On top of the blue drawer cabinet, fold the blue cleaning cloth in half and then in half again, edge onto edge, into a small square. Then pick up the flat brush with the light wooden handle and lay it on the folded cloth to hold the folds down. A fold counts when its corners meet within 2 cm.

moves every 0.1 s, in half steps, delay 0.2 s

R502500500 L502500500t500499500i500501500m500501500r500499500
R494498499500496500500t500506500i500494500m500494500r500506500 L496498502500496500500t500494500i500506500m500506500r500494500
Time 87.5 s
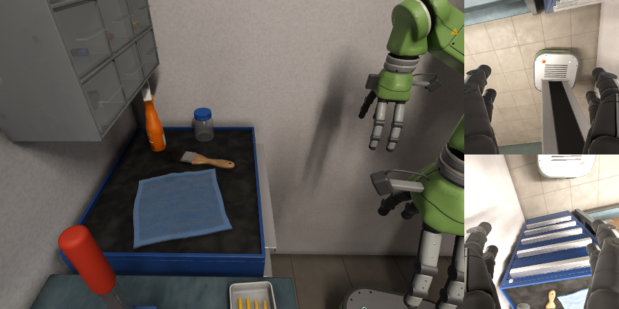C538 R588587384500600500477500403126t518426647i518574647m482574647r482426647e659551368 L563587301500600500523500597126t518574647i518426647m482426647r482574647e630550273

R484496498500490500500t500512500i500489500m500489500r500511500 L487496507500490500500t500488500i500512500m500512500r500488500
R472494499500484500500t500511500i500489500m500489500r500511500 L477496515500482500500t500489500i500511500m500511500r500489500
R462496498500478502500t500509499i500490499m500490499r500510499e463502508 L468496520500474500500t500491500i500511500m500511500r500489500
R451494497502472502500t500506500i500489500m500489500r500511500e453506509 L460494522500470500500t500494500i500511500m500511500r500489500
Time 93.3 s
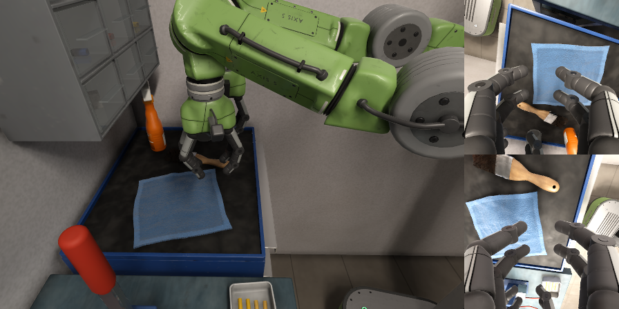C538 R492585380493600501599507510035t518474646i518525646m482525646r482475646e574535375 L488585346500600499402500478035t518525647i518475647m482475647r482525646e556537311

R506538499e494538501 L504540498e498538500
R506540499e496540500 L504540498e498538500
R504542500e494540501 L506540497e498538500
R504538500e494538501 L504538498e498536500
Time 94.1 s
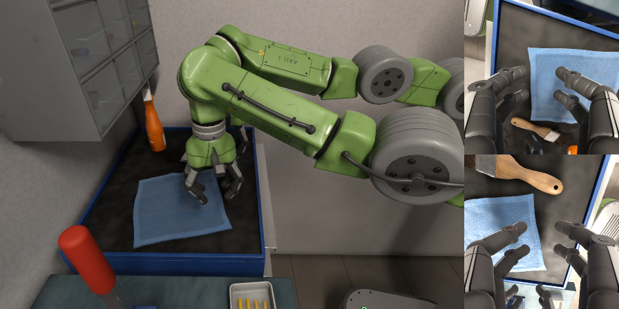C538 R492603380493600501599507510035t518474646i518525646m482525646r482475646e574552375 L488603346500600500402500478035t518525647i518475647m482475647r482525646e556554311

R504532500e494532501 L504532500e498532500
R504522500e494526501 L504522498e498526500
R504510500e494514501 L504510498e498512500
Le498502500
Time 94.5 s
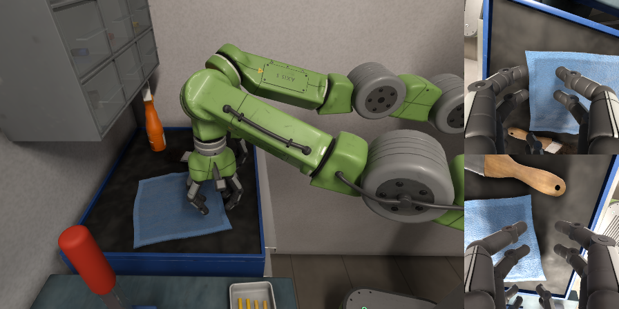C538 R492611380493600501599507510035t518474646i518525646m482525646r482475646e574560375 L488611346500600499402500478035t518525647i518475647m482475647r482525646e556562311

hold
hold
hold
L513512493
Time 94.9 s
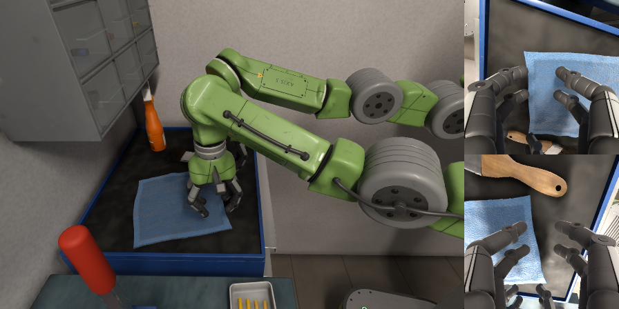C538 R492611380493600501599507510035t518474646i518525646m482525646r482475646e574560375 L488612346500600500402500478035t518525647i518475647m482475647r482525646e556562311

L521526488502498502500
L521534488
L515530490
L510526495
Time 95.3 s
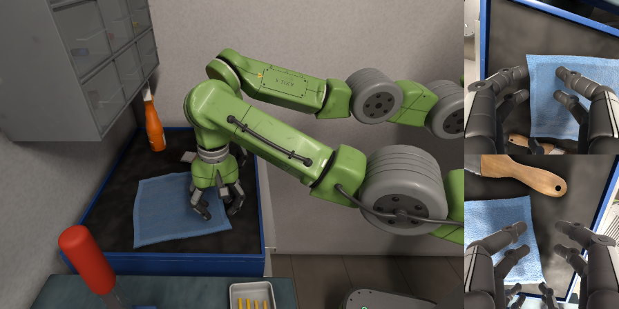C538 R492611380493600501599507510035t518474646i518525646m482525646r482475646e574560375 L490615345499600500403500477035t518525647i518475647m482475647r482525646e559570309

L506524497
R504500500 L504514498
L504506498
hold
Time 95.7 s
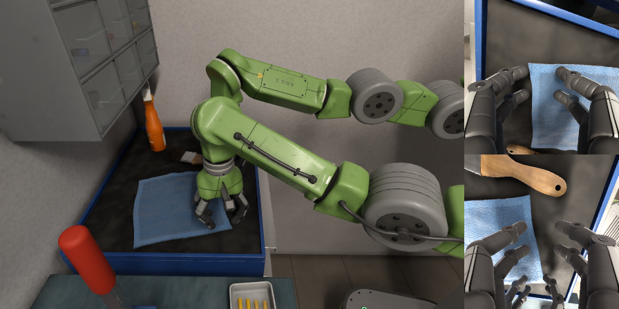C538 R492611380493600501599507510035t518474646i518525646m482525646r482475646e574560375 L491621344500600500403500477035t518525647i518475647m482475647r482525646e559573309

hold
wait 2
L502498500
L500498500
hold
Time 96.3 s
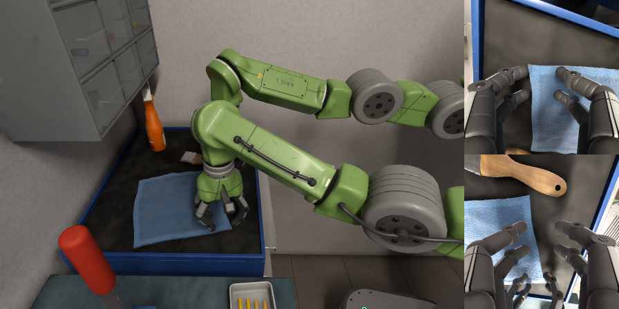C538 R492611380493600501599507510035t518474646i518525646m482525646r482475646e574561375 L491621344500600500403500477035t518525647i518475647m482475647r482525646e559573309

hold
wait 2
L504500498
L504504498
L504506498
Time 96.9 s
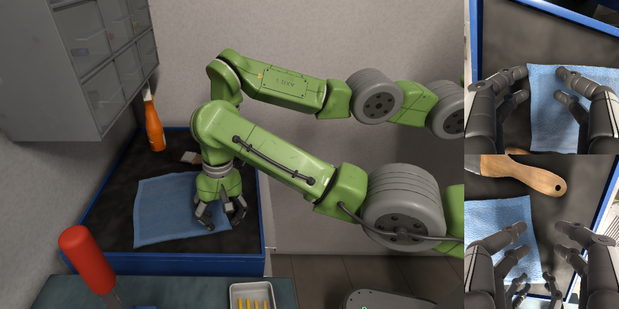C538 R492611380493600501599507510035t518474646i518525646m482525646r482475646e574561375 L491621344500600500403500477035t518525647i518475647m482475647r482525646e559573309

L504504498t500498500i500502500m500502500r500499500
L500504498t500494498i500508498m500508498r500492498
L498502498t500497500i500502500m500502500r500498500
L496502496t500497500i500503500m500503500r500496500
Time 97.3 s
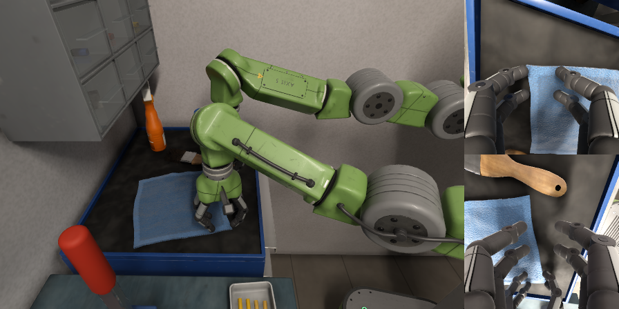C538 R492611380493600501599507510035t518474646i518525646m482525646r482475646e574561375 L491623344500600500403500477030t518523646i518477646m482477646r482524646e559573309

L498502496t500495499i500508498m500508498r500493498
L498502496t500488496i500518494m500518494r500483494
L498502496t500483493i500524490m500524490r500477490
L496500496r500482493
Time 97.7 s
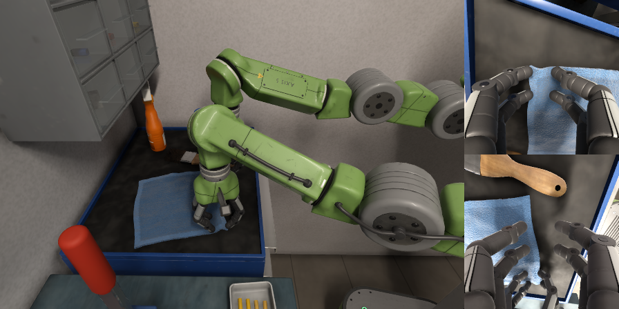C538 R492611380493600501599507510035t518474646i518525646m482525646r482475646e574561375 L489623344500600500403500477013t518515645i518486644m482486644r482514644e558572309

L498500496t500490496i500513494m500515494r500485494
L498502496i500513495
L498504496t500490497r500485494
L498504496t500490496i500514494m500515493
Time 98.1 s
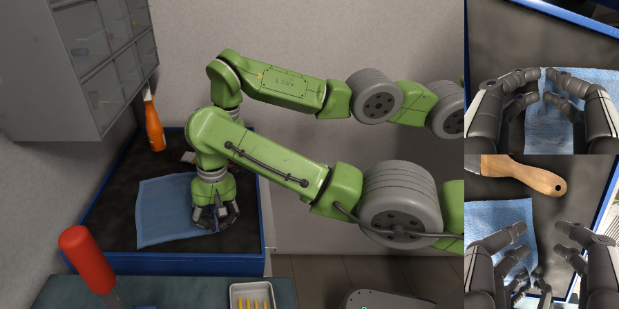C538 R492611380493600501599507510035t518474646i518525646m482525646r482475646e574561375 L488624343500600500403500477002t518510643i518492642m482492643r482509643e557571309

L498506496t500489496i500515494m500516493r500484493
Lr500483493
Li500516493m500517492
Lt500488495r500483492
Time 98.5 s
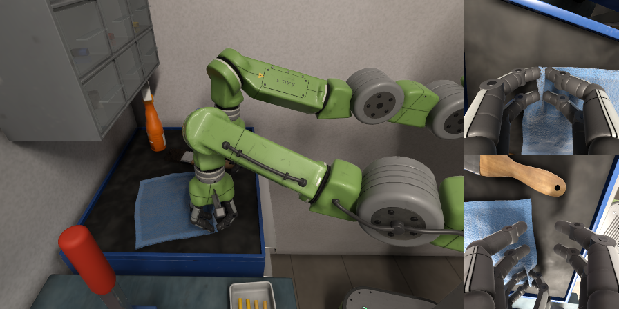C538 R493611380493600501599507510035t518474646i518525646m482525646r482475646e574560375 L487624343499600500403499477001t518509644i518492643m482491643r482509643e556569309

Li500517493m500518492r500483492
hold
Li500518492
Lt500488494m500519491r500482491
hold
L509504493500502498500
L521500486500506498500
L528498481500508500500t500487494
L534498478500512500500
